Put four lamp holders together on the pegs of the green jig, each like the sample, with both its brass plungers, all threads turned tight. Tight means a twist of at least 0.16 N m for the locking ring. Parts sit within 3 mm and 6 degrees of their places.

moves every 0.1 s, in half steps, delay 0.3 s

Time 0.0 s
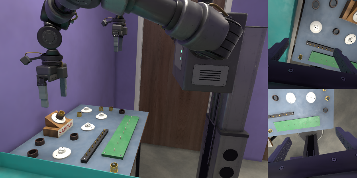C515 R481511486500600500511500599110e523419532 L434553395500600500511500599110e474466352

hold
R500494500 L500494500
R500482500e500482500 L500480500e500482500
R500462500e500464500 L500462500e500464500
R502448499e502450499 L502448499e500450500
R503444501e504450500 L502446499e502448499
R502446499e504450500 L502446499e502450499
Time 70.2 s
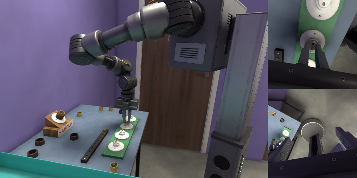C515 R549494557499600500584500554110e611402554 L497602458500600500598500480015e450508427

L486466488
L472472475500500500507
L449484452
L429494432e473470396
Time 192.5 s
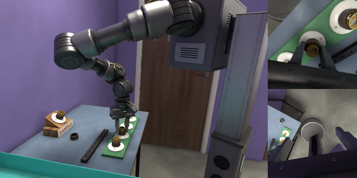C515 R549494557499600500584500554110e611402555 L492604435500600500406500465036e446509402

L500500500500534500500
L500500500500528500500
L500500500500524500500e498494505
L500500500500524500500
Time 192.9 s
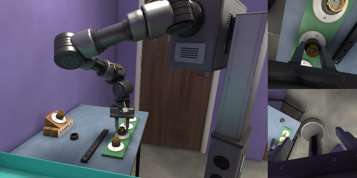C515 R549494557499600500584500554110e611402555 L492604435500600500400500508036e446509402

L500500500500526500500
L500500500500526500500
L500500500500526500500
L500500500500522500500
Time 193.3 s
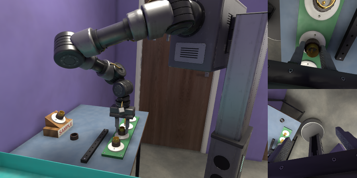C515 R549494557499600500584500554110e611402555 L492604435500600500403500525036e446508403

L500500500500518500500
L500500500500512500500
L500500500500510500500
L500500500500496500500
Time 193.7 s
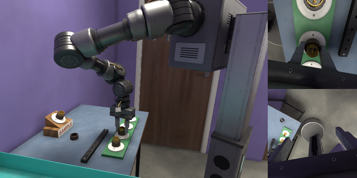C515 R549494557499600500584500554110e611402555 L492604435500600500408500539036e446508403

L500500500500494500500
hold
hold
hold
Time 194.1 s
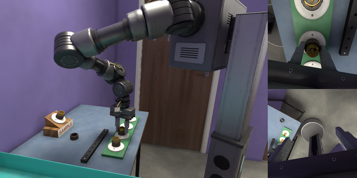C515 R549494557499600500584500554110e611402555 L492604435500600500409500541036e446508403

L500500500500500500513
hold
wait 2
L500494500
L500480500
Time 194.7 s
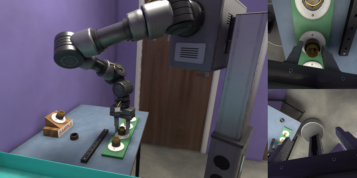C515 R549494557499600500584500554110e611402555 L492604435500600500409500541049e446508403

L498462501500498500500
L494446501500494500500
L478446499500480500507
L453466496500460500500
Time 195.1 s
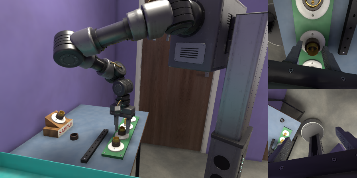C515 R549494557499600500584500554110e611402555 L492602435500600500409500541049e446507403

L427486492500438500500
L402498490498418501500
L388500492500406500500e498462431
L383500492500400500500
